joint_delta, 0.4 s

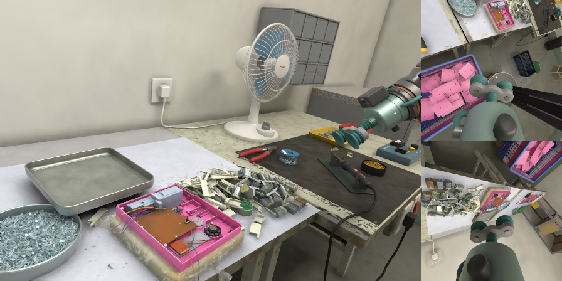R joints 41 133 80 130 -16 -17 95, 255 -540 197, 75 21 -62, -4 96 28, 40. L joints 128 8 38 90 -1 -45 121, 543 -23 289, -17 -54 -83, -96 -10 26, 40. Torso joints 667. Camera 479 -59 338, 1 -94 -34, -99 -6 13

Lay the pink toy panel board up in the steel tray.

R402423753520668625494500
